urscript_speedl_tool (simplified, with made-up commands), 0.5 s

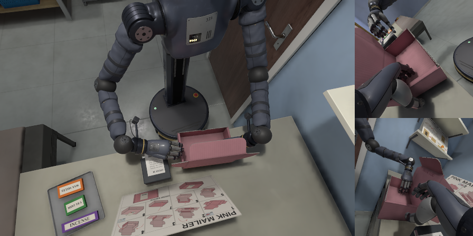R 15 806 203, 56 82 13, 82 -53 -20, 52, tips 15 13 125, 21 80 126, 4 81 125, -13 81 121, -27 83 109. L 266 901 223, 3 100 -2, 99 -2 14, 73, tips 15 -3 124, 21 -91 126, 4 -91 125, -13 -91 122, -28 -92 108. Base. Camera 1739, 3 92 39, 100 -4 0

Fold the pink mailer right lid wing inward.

right: speedl(in_tool([-0.047, -0.003, -0.040, -0.17, 0.19, 0.67]), a=5)
right: rq_move(117)
right: set_thumb([0.000, 0.000, 0.000])
right: set_index([0.000, 0.000, 0.000])
right: set_middle([0.000, 0.000, 0.000])
right: set_ring([0.000, 0.000, 0.000])
right: set_little([0.000, 0.000, 0.000])
left: speedl(in_tool([-0.001, 0.000, 0.000, 0.00, 0.00, 0.00]), a=5)
left: rq_move(68)
left: set_thumb([0.000, 0.000, 0.000])
left: set_index([0.000, 0.000, 0.000])
left: set_middle([0.000, 0.000, 0.000])
left: set_ring([0.000, 0.000, 0.000])
left: set_little([0.000, 0.000, 0.000])
set_base([0.000, 0.000, 0.000])
